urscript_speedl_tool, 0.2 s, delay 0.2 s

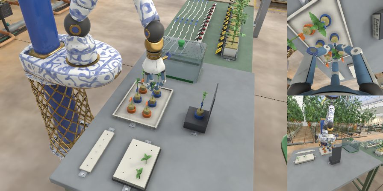R 57 611 777, 4 100 -3, 25 -3 -97, 10, tips 0 -13 146, 10 6 146, -11 7 146. Base. Camera 719, 2 65 76, 100 -3 0

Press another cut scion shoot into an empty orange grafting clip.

speedl(in_tool([0.001, 0.000, -0.017, 0.00, 0.00, 0.00]), a=5)
rq_move(191)
set_thumb([0.000, -0.012, 0.000])
set_index([0.011, 0.003, 0.002])
set_middle([-0.009, 0.005, 0.002])
set_base([0.000, 0.000, 0.00])
